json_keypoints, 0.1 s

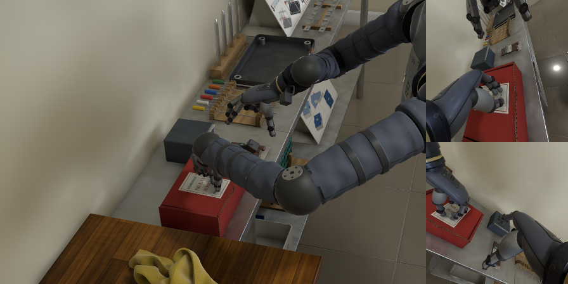R 496 -86 182, 20 -4 -98, 96 -19 21, 96, tips 15 -12 123, 24 106 124, 6 106 125, -10 41 65, -21 39 59. L 572 45 93, -1 -5 -100, -26 97 -5, 12, tips 15 -33 125, 23 -61 126, 6 -61 125, -10 -40 66, -21 -39 59. Camera 293 1419 1182, 16 -81 -57, -99 -15 -7
{"right": {"points": [472.0, -81.0, 299.8, 440.6, -74.4, 170.5, 551.9, -96.8, 194.3], "thumb": [15.2, -12.3, 123.0], "index": [24.1, 105.8, 124.3], "middle": [6.2, 106.2, 125.1], "ring": [-9.8, 40.6, 65.4], "little": [-21.5, 38.5, 59.2]}, "left": {"points": [572.4, 51.5, 213.3, 567.4, 60.5, 92.6, 575.7, 29.4, 94.2], "thumb": [15.2, -33.5, 124.7], "index": [23.4, -60.6, 125.6], "middle": [6.2, -60.8, 125.3], "ring": [-9.9, -40.4, 65.8], "little": [-21.2, -39.1, 59.3]}}

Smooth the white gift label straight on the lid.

{"right": {"points": [472.8, -81.0, 299.5, 441.3, -74.4, 170.2, 552.6, -96.9, 194.0], "thumb": [15.4, -12.3, 123.0], "index": [24.0, 105.8, 124.5], "middle": [6.1, 105.8, 124.9], "ring": [-9.8, 40.8, 64.8], "little": [-21.4, 38.3, 59.3]}, "left": {"points": [570.6, 55.1, 227.1, 564.1, 69.8, 106.1, 575.3, 27.0, 108.4], "thumb": [14.2, -26.5, 124.7], "index": [23.4, -65.6, 125.6], "middle": [6.2, -65.3, 125.3], "ring": [-9.9, -40.4, 66.0], "little": [-21.1, -39.1, 59.6]}}
